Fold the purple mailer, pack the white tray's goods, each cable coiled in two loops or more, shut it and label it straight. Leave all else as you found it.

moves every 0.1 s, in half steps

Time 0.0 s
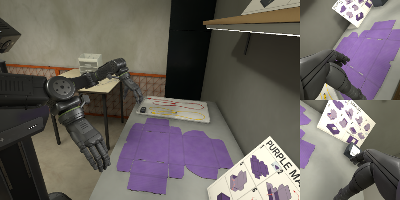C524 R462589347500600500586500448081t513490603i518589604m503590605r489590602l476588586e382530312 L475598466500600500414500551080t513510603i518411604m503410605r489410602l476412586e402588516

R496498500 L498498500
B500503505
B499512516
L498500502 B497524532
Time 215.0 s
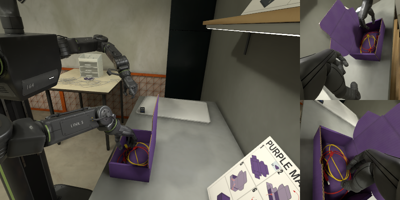C524 R475616394504600498579498562027t512519605i518559605m503559606r489559602l477561591e414557319 L471596469500600500434500576027t513488590i513433592m505463563r492466556l482467550e415533547

R433388381504540506500
R431390376504542506500
R435396383504540506500
R450424414502530504500
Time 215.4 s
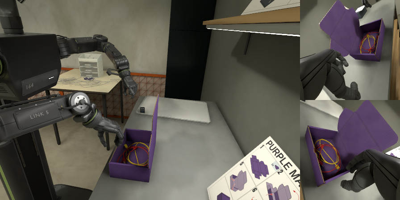C524 R465599376502600499590499543027t512519605i518559605m503559606r489559602l477561591e398548306 L471596469500600500434500576027t513488590i513433592m505463563r492466556l482467550e415533547

hold
hold
R494494494
hold
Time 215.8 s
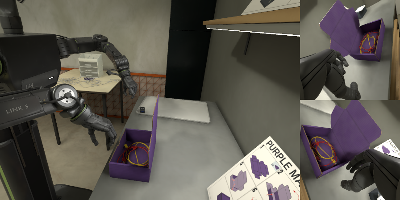C524 R461594370500600500593500536027t512519605i518559605m503559606r489559602l477561591e392545302 L471596469500600500434500576027t513488590i513433592m505463563r492466556l482467550e415533547

hold
hold
hold
hold
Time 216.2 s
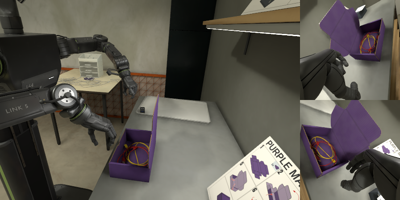C524 R461594370500600499593500536027t512519605i518559605m503559606r489559602l477561591e392545302 L471596469500600500434500576027t513488590i513433592m505463563r492466556l482467550e415533547

R498500498
hold
hold
hold
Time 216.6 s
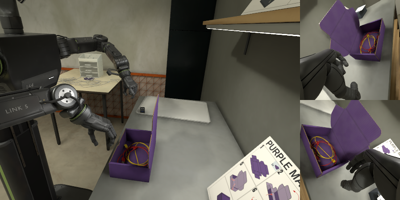C524 R461594369500600499593500536027t512519605i518559605m503559606r489559602l477561591e392545302 L471596469500600500434500576027t513488590i513433592m505463563r492466556l482467550e415533547

hold
hold
hold
hold
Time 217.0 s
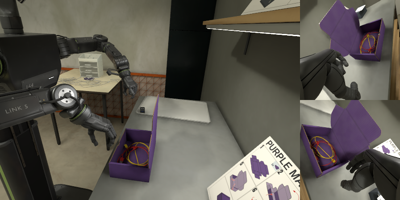C524 R461594369500600499593500536027t512519605i518559605m503559606r489559602l477561591e392545302 L471596469500600500434500576027t513488590i513433592m505463563r492466556l482467550e415533547

hold
hold
hold
hold
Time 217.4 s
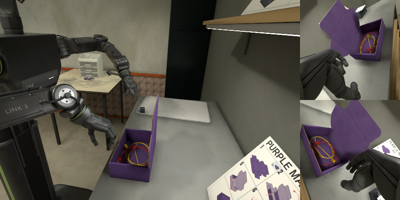C524 R461594369500600499593500536027t512519605i518559605m503559606r489559602l477561591e392545302 L471596469500600500434500576027t513488590i513433592m505463563r492466556l482467550e415533547

hold
hold
hold
hold
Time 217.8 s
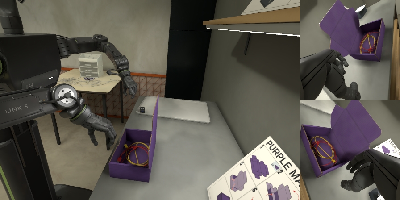C524 R461594369500600499593500536027t512519605i518559605m503559606r489559602l477561591e392545302 L471596469500600500434500576027t513488590i513433592m505463563r492466556l482467550e415533547

hold
hold
Lt501501501i500499502m500500501
Lt502504507i500494508m499499511r499500503l500500502
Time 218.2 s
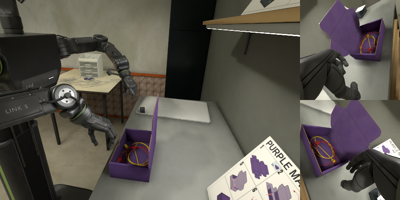C524 R461594369500600499593500536027t512519605i518559605m503559606r489559602l477561591e392545302 L471596469500600500434500576027t513488591i513433592m505464563r492466556l482467550e415533547

Lt501511512i502485512m499490528r499497524l501503512
Lt500518512i503482510m498465539r497475543l499490533
Lt500517506i504486504m499454529r497451540l494462538
Lt499511500i502494500m499462513r498452521l492445521
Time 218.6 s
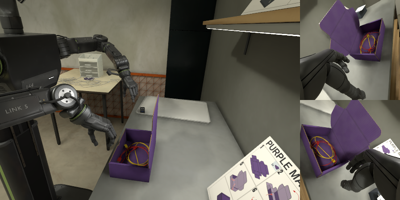C524 R461594369500600499593500536027t512519605i518559605m503559606r489559602l477561591e392545302 L471596469500600500434500576070t514506604i516412605m504434604r489444599l481457584e415533547

Lt499505499i502498500m500480501r501468503l495460504
Lm500489500r501486499l499478494
Lm500494500r501493499
hold
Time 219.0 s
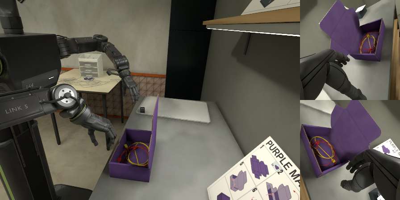C524 R461594369500600499593500536027t512519605i518559605m503559606r489559602l477561591e392545302 L471596469500600500434500576080t513511603i518411604m503411605r490411603l476414587e415533547

hold
hold
hold
hold
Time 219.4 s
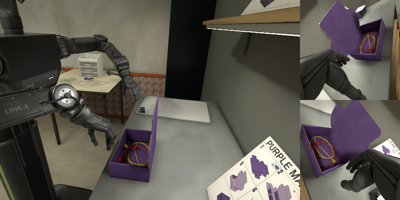C524 R461594369500600499593500536027t512519605i518559605m503559606r489559602l477561591e392545302 L471596469500600500434500576080t513511603i518411604m503410605r490410602l476413586e415533547

hold
hold
hold
hold
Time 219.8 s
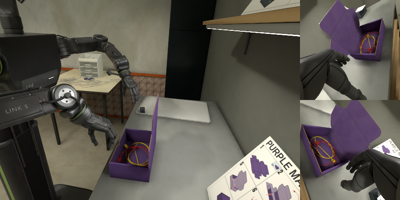C524 R461594369500600499593500536027t512519605i518559605m503559606r489559602l477561591e392545302 L471596469500600500434500576080t513511603i518411604m503410605r490410602l476413586e415533547

hold
hold
hold
hold
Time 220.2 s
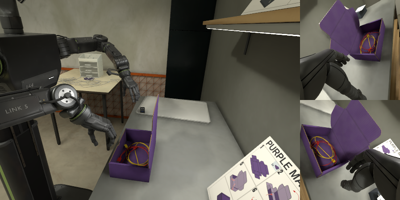C524 R461594369500600499593500536027t512519605i518559605m503559606r489559602l477561591e392545302 L471596469500600500434500576080t513511603i518411604m503410605r490410602l476413586e415533547

hold
hold
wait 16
R521522544504472502500t501506500i500495500m500495500r500495500l500495500 L502510522500490500500t500491501i500508501m500504500r500504500l500502501
R544546586506442506500i500490500m500494500l500490500e585518545 L509522543500482500500t500485501i500513501m500510500r500510500l500507504
